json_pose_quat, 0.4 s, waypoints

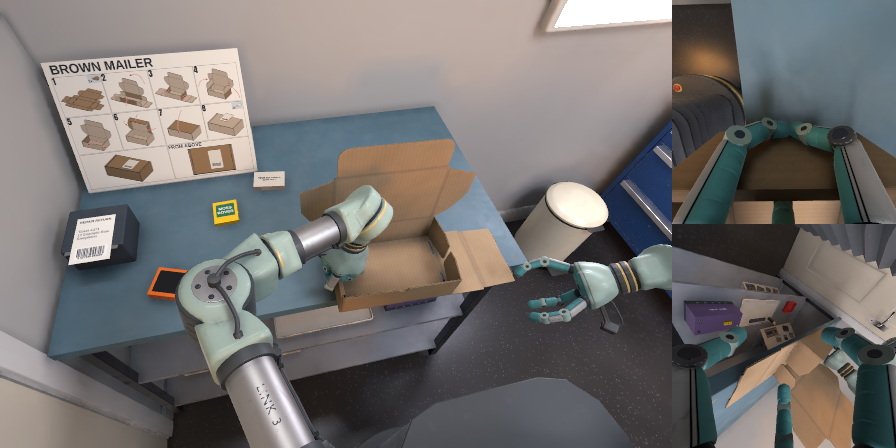R 389 -246 835, 18 81 -56, 4 57 82, 94, tips 0 -55 147, 47 28 147, -47 27 147. L 525 148 811, 2 19 -98, 88 47 11, 6, tips 0 13 144, 7 3 141, -9 -7 139. Base. Camera 157 259 1544, 57 -16 -81, -22 -97 4
{"right": {"position": [0.389, -0.246, 0.835], "rotation": [0.072, 0.060, 0.882, 0.462], "gripper": 0.094, "thumb": [0.000, -0.055, 0.147], "index": [0.047, 0.028, 0.147], "middle": [-0.047, 0.027, 0.147]}, "left": {"position": [0.525, 0.148, 0.811], "rotation": [0.039, -0.510, -0.855, -0.086], "gripper": 0.006, "thumb": [0.000, 0.013, 0.144], "index": [0.007, 0.003, 0.141], "middle": [-0.009, -0.007, 0.139]}, "base": [0.000, 0.000, 0.000]}

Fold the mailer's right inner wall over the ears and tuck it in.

{"right": {"position": [0.387, -0.255, 0.747], "rotation": [0.104, 0.086, 0.835, 0.533], "thumb": [0.000, -0.056, 0.147], "index": [0.048, 0.028, 0.147], "middle": [-0.048, 0.028, 0.147]}, "left": {"position": [0.523, 0.150, 0.802], "rotation": [0.053, -0.510, -0.853, -0.096], "gripper": 0.003, "thumb": [0.000, -0.004, 0.134], "index": [-0.013, 0.008, 0.127], "middle": [0.008, 0.004, 0.131]}}
